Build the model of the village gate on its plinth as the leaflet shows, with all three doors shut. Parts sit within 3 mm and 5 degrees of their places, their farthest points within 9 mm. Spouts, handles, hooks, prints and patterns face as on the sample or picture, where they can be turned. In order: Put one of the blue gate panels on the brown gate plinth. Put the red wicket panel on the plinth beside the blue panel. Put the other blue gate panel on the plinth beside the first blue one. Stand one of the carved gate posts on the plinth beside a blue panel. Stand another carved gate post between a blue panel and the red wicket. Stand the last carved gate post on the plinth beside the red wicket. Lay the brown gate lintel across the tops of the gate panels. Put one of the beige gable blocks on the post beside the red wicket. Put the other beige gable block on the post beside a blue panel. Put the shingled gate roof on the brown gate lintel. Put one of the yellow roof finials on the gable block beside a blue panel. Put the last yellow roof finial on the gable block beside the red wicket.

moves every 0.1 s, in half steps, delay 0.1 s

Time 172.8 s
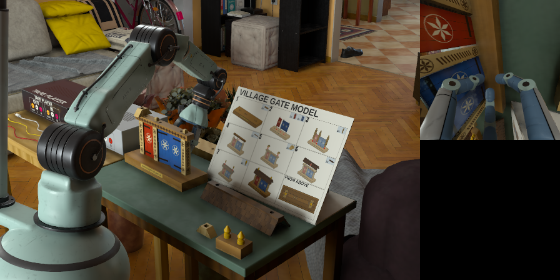C523 R476690680461587471591541500024t500480646i517510646m483510646e462592633

R495504487
R495502491
R496500493
R495500491
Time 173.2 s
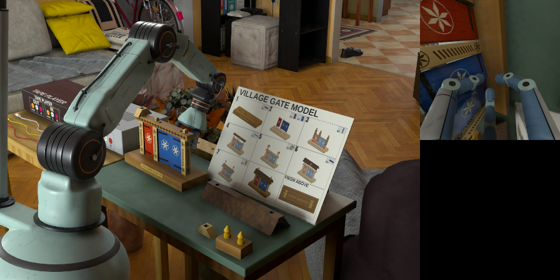C523 R475690678461587471591541500024t500480646i517510646m483510646e461590632

R497500490
R498498492
R500496500
R503494510
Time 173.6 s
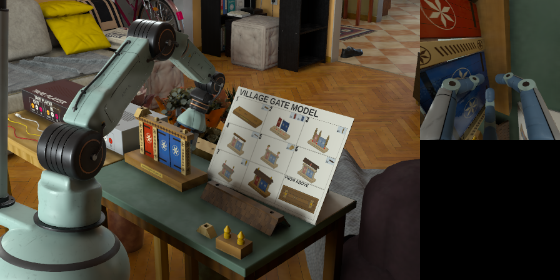C523 R474690676461587471591541500024t500480646i517510646m483510646e461588631

R507492517
R509490520
R508492518
R506494515
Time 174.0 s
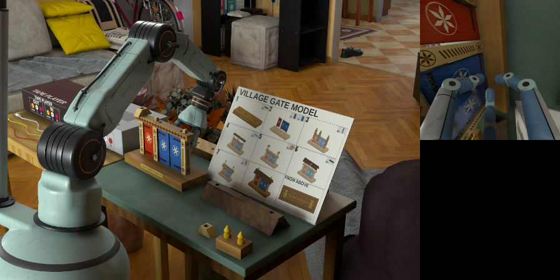C523 R476688680461587471591541500024t500480646i517510646m483510646e462591632

R503496510
hold
R500500500
hold
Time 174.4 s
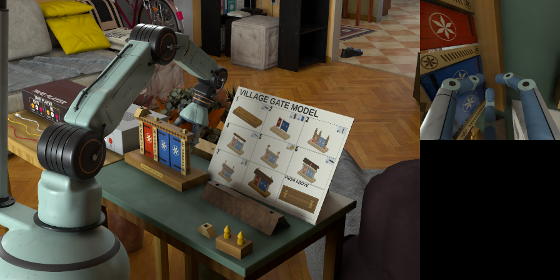C523 R476688681460587471591541500024t500480646i517510646m483510646e462592633

hold
R504490507
R506478515502498499500
R505458513505492497500
R502434508510484494500
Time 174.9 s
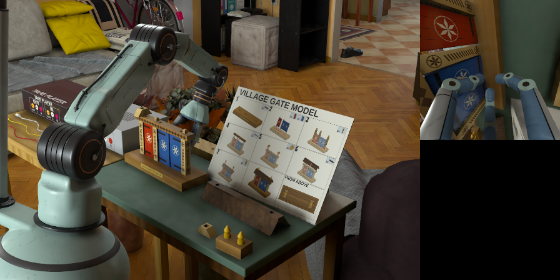C523 R477684683461588472591541501024t500480646i517510646m483510646e461591633

R500406504517474490500
R498388501523466487500
R496378498525458483500
R492378493525450479500
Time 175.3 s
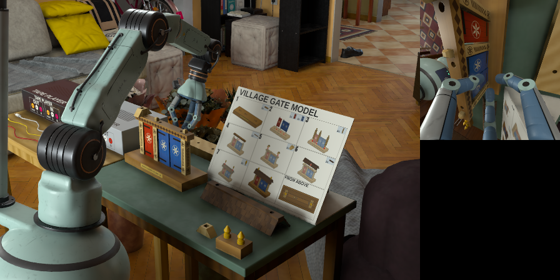C523 R478663684475594478591531526024t500480646i517510646m483510646e453574623

R479386484524442474500
R464396474523438473500
R447422459520438470500
R433450448515436466500
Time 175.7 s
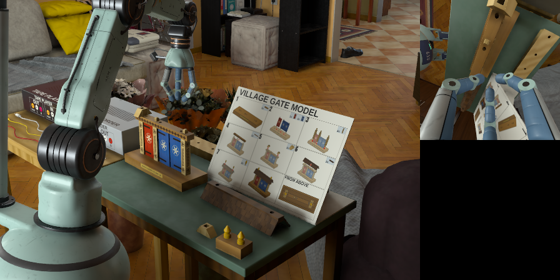C523 R473639681501600491574505567024t500480646i517510646m483510646e439555604

R424486440510436464500
R420520437506438462500
R435556447500440461500
R452582461497440458500
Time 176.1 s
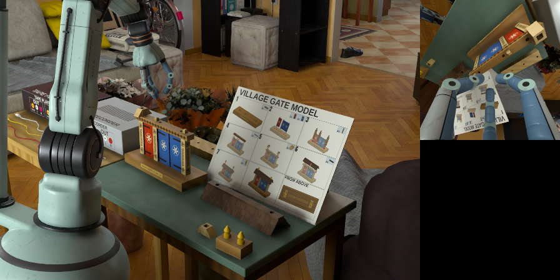C523 R457638668531595506533484593024t500480646i517510646m483510646e429546583

R473606477494444457500
R486620487492448458500
R493624495489456460500
R497622499489462465500
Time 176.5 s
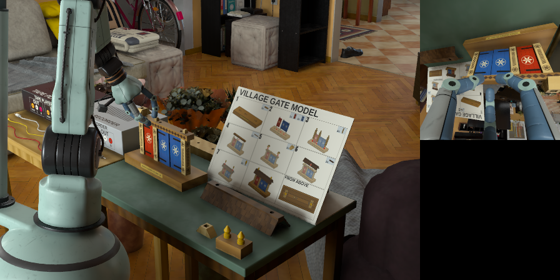C523 R451665664557580519484488598024t500480646i517510646m483510646e427549595

R504610502490468471500
R509594504493476476500
R513568506495486484500
R516542507
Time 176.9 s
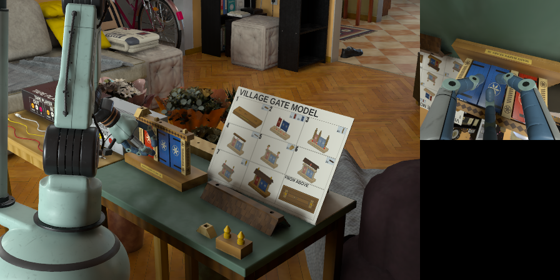C523 R452685664565571526465498594024t500480646i517510646m483510646e423561617

R511520503
hold
hold
hold
